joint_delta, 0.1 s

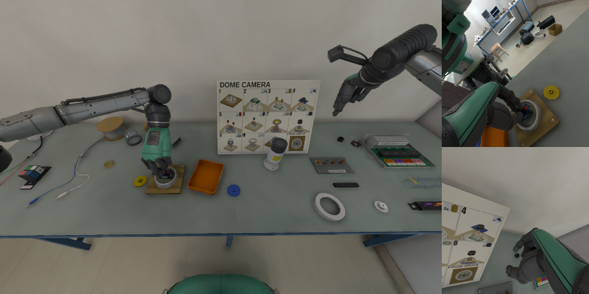R joints 81 61 -51 94 49 -86 53, 632 -387 903, 1 0 -100, 87 -49 1, 20, tips 14 23 125, 15 70 126, 6 44 74, -10 41 66, -21 39 59. L joints 101 39 -96 84 112 -109 -139, 479 194 781, 1 -2 -100, 99 -11 1, 5, tips 16 -36 124, 24 -53 125, 6 -58 126, -10 -43 56, -22 -42 51. Torso joints 143. Base. Head 0 32. Camera 202 0 1177, 68 0 -74, 0 -100 0

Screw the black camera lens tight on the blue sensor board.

R500500500500500500500499t500500500i500500500m500500499r500500500l499500499 L500498500498499500504495t499494498i500502500m500504498r500501500l501500500
